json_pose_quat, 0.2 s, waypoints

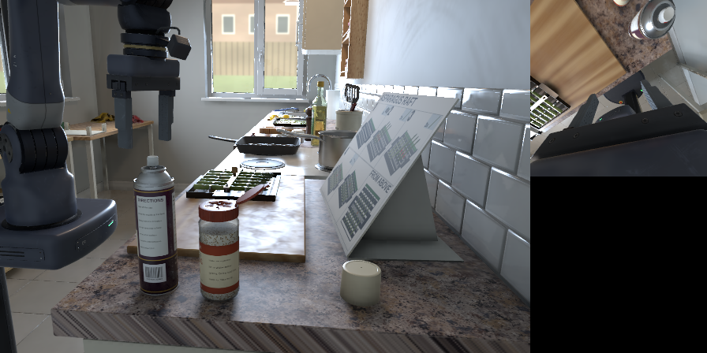R 407 -214 199, -6 3 -100, -33 -94 0, 80. Base. Camera 652 -812 285, -9 97 -23, 100 10 1
{"arm": {"position": [0.407, -0.214, 0.199], "rotation": [0.008, -0.985, 0.167, 0.032], "gripper": 0.080}, "base": [0.000, 0.000, 0.000]}

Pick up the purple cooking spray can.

{"arm": {"position": [0.419, -0.271, 0.211], "rotation": [0.003, -0.981, 0.191, 0.036]}, "base": [0.000, 0.000, 0.001]}
